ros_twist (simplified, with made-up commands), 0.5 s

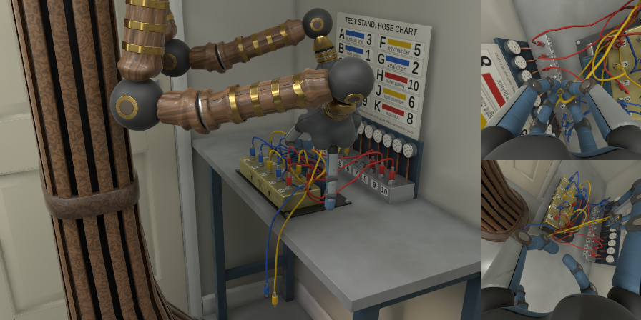R 369 -281 1075, 19 68 -71, 96 -26 0, 17, tips 0 -19 163, 146 0 158, 0 18 162, -146 0 157. L 586 -75 1042, 22 -22 -95, -89 -45 -10, 8, tips 0 13 179, 14 0 178, 0 -14 179, -14 0 179. Camera -202 -1204 1485, 35 86 -38, 92 -39 -3

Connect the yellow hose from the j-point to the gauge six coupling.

right_twist: {linear: {x: 0.000, y: 0.000, z: 0.000}, angular: {x: 0.00, y: 0.00, z: 0.00}}
right_gripper: {position: 0.017}
right_thumb: {thumb_x: 0.000, thumb_y: 0.000, thumb_z: 0.000}
right_index: {index_x: 0.000, index_y: 0.000, index_z: 0.000}
right_middle: {middle_x: 0.000, middle_y: 0.000, middle_z: 0.000}
right_ring: {ring_x: 0.000, ring_y: 0.000, ring_z: 0.000}
left_twist: {linear: {x: 0.117, y: 0.076, z: -0.072}, angular: {x: 0.25, y: 0.19, z: 0.56}}
left_gripper: {position: 0.000}
left_thumb: {thumb_x: 0.000, thumb_y: 0.000, thumb_z: 0.000}
left_index: {index_x: 0.000, index_y: 0.000, index_z: 0.000}
left_middle: {middle_x: 0.000, middle_y: 0.000, middle_z: 0.000}
left_ring: {ring_x: 0.000, ring_y: 0.000, ring_z: 0.000}
